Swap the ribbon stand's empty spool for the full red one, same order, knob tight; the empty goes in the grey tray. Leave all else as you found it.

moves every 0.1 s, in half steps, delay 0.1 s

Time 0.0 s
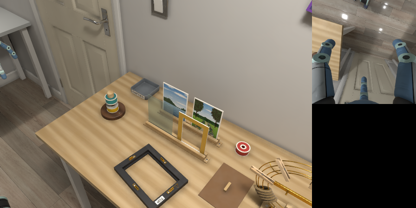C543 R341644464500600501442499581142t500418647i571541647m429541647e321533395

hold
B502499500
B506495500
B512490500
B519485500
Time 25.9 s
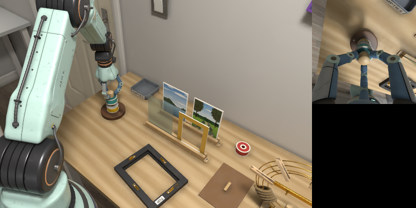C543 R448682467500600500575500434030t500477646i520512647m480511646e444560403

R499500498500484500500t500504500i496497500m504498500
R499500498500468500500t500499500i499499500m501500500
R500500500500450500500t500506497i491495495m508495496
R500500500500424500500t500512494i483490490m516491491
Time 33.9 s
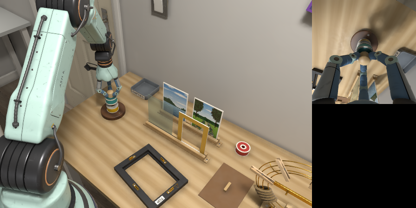C543 R448681467500600500561500579024t500481646i517511646m482509646e444560403

R500498500500392500500
R500498500498392501500
R500498500498392501500
R498496501500392500500
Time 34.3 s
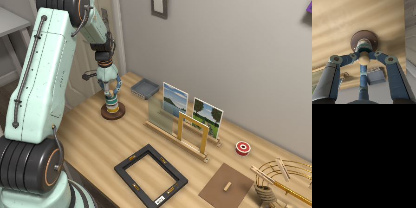C543 R448681467500600500484500599024t500481646i517511646m482509646e445560403

R498496501500390500500
R500496500500392500500
R499496498500392500500
R499496498500392500500
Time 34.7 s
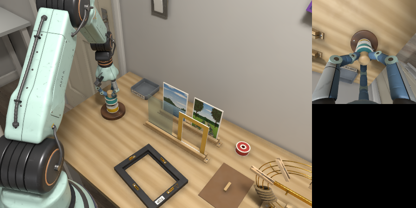C543 R448681467500600500416500554024t500481646i517511646m482509646e445560403

R499496498498394501500
R499496498498390501500
R499496498500392500500m521491488
R499496498500392500500
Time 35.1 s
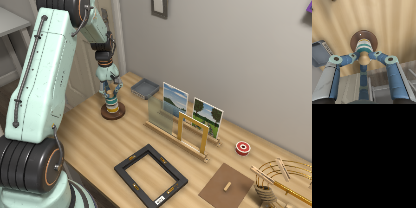C543 R448681467500600500403500477024t500481646i517511646m482509646e445560403

R499496498500390500500
R499496498500392500500
R499496498500392500500
R499496498500400500500
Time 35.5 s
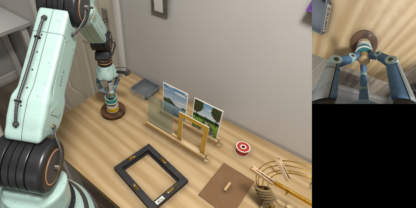C543 R448681467500600500452500412024t500481646i517511646m482509646e444560403

R500496497500438500500
R502498499500478500500
R500500500
Ri479486487m520491489
